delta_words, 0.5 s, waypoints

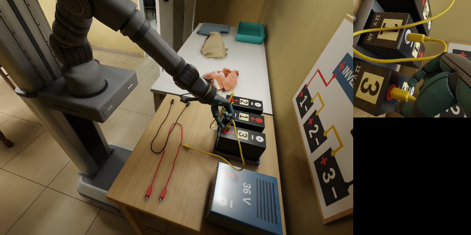R 179 420 390, 32 73 -60, 86 4 51, 17, tips 12 19 104, 13 60 105, 5 37 61. Base. Camera 545, 1 71 71, 100 -2 0

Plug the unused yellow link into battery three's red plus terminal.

R left 14 up 51 away 25 tipaway 0 open 4t500498500i500502500m500500502 B500500500
